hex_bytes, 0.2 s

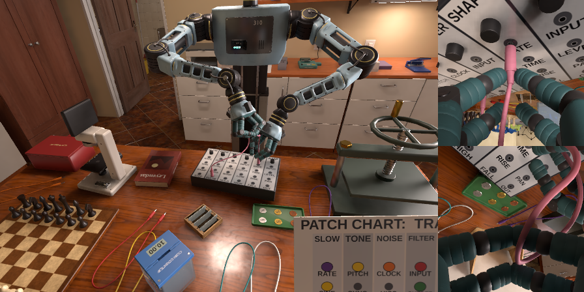R 96 436 684, 33 82 -47, 81 0 58, 0, tips 19 -3 109, 19 6 109, -19 4 110, -19 -5 109. L 121 536 731, -52 77 -37, 58 0 -81, 5, tips 18 10 131, 19 -11 132, -19 -11 131, -19 12 131. Base. Camera 1402, -3 56 83, 100 5 0

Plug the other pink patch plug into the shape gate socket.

800800800800800800FFF8008008008008008008008008008008008007FD80C807800800800F918008227F68007D77F78008108008007E4800800800800
